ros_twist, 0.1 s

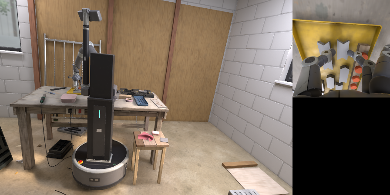R 475 443 42, 0 0 -100, 99 16 0, 35, tips 0 -30 176, 30 123 159, 0 29 178, -30 124 158. Base. Camera -1557 -324 600, 96 -6 -28, -3 -99 11

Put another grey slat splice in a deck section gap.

twist: {linear: {x: 0.004, y: -0.001, z: -0.002}, angular: {x: 0.00, y: 0.00, z: 0.00}}
gripper: {position: 0.045}
thumb: {thumb_x: 0.000, thumb_y: 0.000, thumb_z: 0.000}
index: {index_x: 0.000, index_y: 0.000, index_z: 0.000}
middle: {middle_x: 0.000, middle_y: 0.000, middle_z: 0.000}
ring: {ring_x: 0.000, ring_y: 0.000, ring_z: 0.000}
cmd_vel: {linear: {x: 0.000, y: 0.000}, angular: {z: 0.00}}
